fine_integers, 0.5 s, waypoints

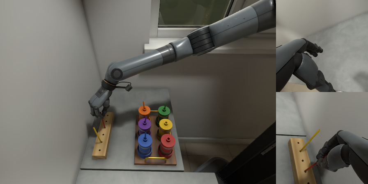R 608 -522 154, 8 2 -100, 96 25 8, 0, tips 17 42 124, 24 54 125, 6 54 124, -13 41 65. L 430 85 303, 0 0 -100, -100 0 0, 96, tips 17 13 122, 29 -106 123, 6 -107 125, -18 -107 121. Base. Camera 661 -81 686, -35 -64 -69, -87 49 -1
60750,-52197,15415,18869,24428,951,0,1655,4151,12358,2409,5387,12473,560,5394,12432,-1318,4077,6527,42984,8455,30254,22216,-22212,-10,9600,1685,1263,12196,2906,-10597,12349,560,-10689,12459,-1799,-10703,12099,0,0,0

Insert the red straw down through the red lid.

60412,-52182,20231,18545,24670,954,0,1748,4551,12225,2406,5074,12423,560,5124,12387,-1316,4073,6410,42980,8459,30259,22216,-22213,-6,9600,1685,1263,12196,2906,-10597,12349,560,-10689,12460,-1799,-10704,12098,10,-1,3
